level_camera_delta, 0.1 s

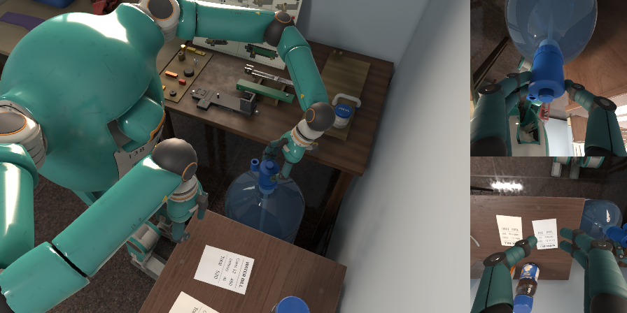R -97 690 315, 0 100 0, 33 0 94, 35, tips 0 -27 145, 12 25 147, -12 25 147. L 102 848 557, -44 90 -5, 15 1 -99, 47, tips 0 31 145, 12 -33 146, -12 -34 146. Base. Camera 963, 0 82 58, 100 0 0

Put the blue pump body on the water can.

R500500499500500500501t500500500i500500500m500501500 L500502496500547499485t500480495i500520495m500520496 B500500500
